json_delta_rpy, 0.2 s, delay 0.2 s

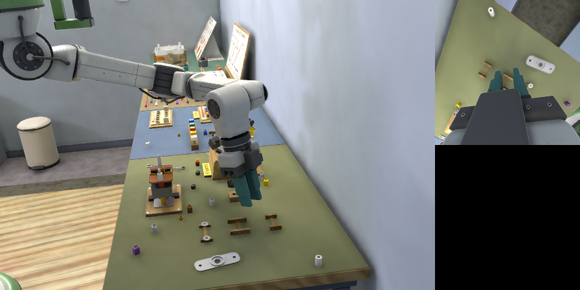R 822 -204 121, 17 -19 -97, -74 -67 0, 26. Base. Camera 688 -992 608, 8 91 -40, 99 -11 -6

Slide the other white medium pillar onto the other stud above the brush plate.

{"arm": {"position": {"x": 35.0, "y": -30.2, "z": -15.4}, "rotation": {"roll": -2.1, "pitch": -1.8, "yaw": 2.0}}}
